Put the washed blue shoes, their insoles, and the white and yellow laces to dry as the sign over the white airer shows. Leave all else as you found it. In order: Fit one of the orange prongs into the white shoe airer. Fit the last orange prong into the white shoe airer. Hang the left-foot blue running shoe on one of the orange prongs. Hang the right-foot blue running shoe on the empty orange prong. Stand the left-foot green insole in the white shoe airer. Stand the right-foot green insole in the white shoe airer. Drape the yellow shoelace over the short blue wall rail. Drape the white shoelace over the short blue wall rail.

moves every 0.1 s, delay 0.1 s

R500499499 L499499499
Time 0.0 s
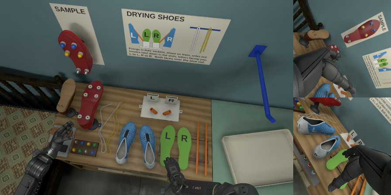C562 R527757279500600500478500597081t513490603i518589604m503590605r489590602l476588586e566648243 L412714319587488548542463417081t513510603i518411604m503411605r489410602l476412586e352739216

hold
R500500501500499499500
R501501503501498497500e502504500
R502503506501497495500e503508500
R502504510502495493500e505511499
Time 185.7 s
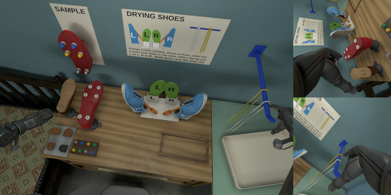C562 R610657306505595531513468594060t513489603i513588604m505537563r492533556l482533550e588673219 L372716334478577560406500466081t512510603i518411604m503410605r489410602l477413586e333655237

R473499452e492507458
R479498462e493503466
R484499473e493500474
R490499484
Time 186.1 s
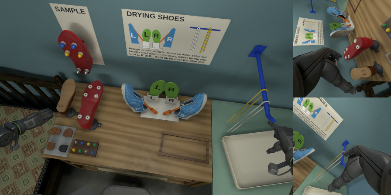C562 R603656293505595531513468594060t513489603i513588604m505537563r492533556l482533550e586675209 L372716334478577560406500466081t512510603i518411604m503410605r489410602l477413586e333656237

R495500492
hold
hold
hold
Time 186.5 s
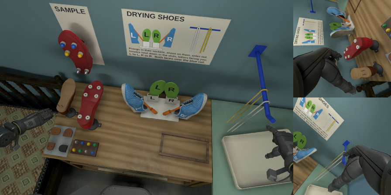C562 R601656291505595531513469594060t513489603i513588604m505537563r492533556l482533550e585675205 L372716334478577560406500466081t512510603i518411604m503410605r489410602l477413586e333656237

hold
hold
hold
hold
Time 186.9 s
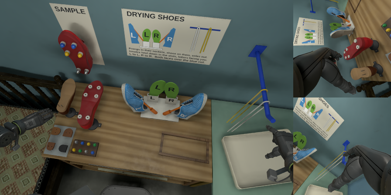C562 R601656291504595531513469594060t513489603i513588604m505537563r492533556l482533550e585675205 L372716334478577560406500466081t512510603i518411604m503410605r489410602l477413586e333656237

hold
hold
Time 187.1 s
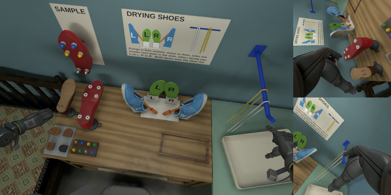C562 R601657291504595531513469594060t513489603i513588604m505537563r492533556l482533550e585675205 L372716334478577560406500466081t512510603i518411604m503410605r489410602l477413586e333656237

hold
hold
hold
hold
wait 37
done
